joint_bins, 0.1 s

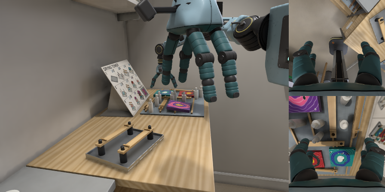R joints 38 106 -79 52 127 -69 -24, 171 -770 107, 0 0 -100, 81 -59 0, 112, tips 18 -73 127, 19 73 127, -19 73 127, -19 -73 127. L joints 107 17 -87 76 -76 101 -29, 497 39 303, 0 0 -100, 0 -100 0, 112, tips 19 66 131, 19 -66 131, -19 -66 131, -19 66 131. Torso joints 711. Base. Camera 680 314 372, -32 -91 -26, -94 34 -6

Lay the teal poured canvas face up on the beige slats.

128 129 128 130 128 128 129 255 128 128 128 128 128 128 128 128 128 128 128 128 128 129 128 128 128 128 128 255 128 128 128 128 128 128 128 128 128 128 128 128 128 119 110 128
